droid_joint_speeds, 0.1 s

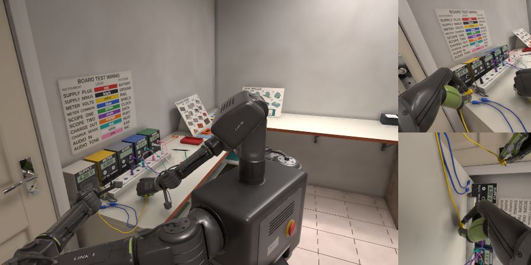R joints 96 20 -120 94 21 -48 46, 620 -45 22, 63 -34 -69, 54 84 8, 2, tips 14 34 125, 16 56 126, 6 45 64, -10 41 58, -21 41 53. L joints 79 57 -86 106 24 -27 84, 608 156 129, 46 -45 -77, -83 8 -54, 1, tips 17 -35 124, 16 -58 125, 7 -45 64, -10 -43 57, -22 -42 51. Torso joints 295. Base. Camera -286 483 665, 68 -66 -32, -71 -71 -2

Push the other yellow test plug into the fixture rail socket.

[0.34, 0.25, 0.11, 0.66, 0.25, -0.39, 0.08, 1.00, 0.001, 0.010, 0.001, 0.000, 0.000, 0.000, 0.000, 0.000, 0.000, 0.000, 0.000, 0.000, 0.000, 0.000, 0.000, -0.02, 0.10, 0.27, 0.83, 0.13, -1.04, 0.53, 1.00, 0.000, 0.000, 0.000, 0.000, 0.000, 0.000, 0.000, 0.000, 0.000, 0.000, 0.000, 0.000, 0.000, 0.000, 0.000, 0.002, 0.000, 0.000, 0.00]
